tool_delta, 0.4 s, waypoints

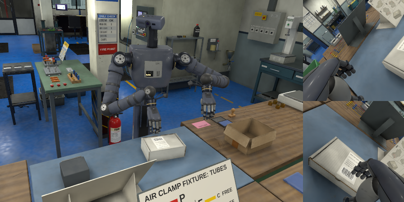R 67 720 1206, -4 99 10, 37 11 -92, 60, tips 15 9 124, 21 84 126, 4 85 125, -13 85 122, -28 88 109. L 353 619 1221, 0 100 -9, -2 9 100, 60, tips 15 -9 124, 21 -84 125, 4 -85 125, -13 -84 122, -27 -87 110. Base. Camera 851, 3 41 91, 100 -6 0

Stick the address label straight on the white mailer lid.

R411518463491499487509t500496500i500505500m500505500r500505500l500504499 L501500500500500500501t500500500i500500500m500501500r500500500l500501500 B500500500
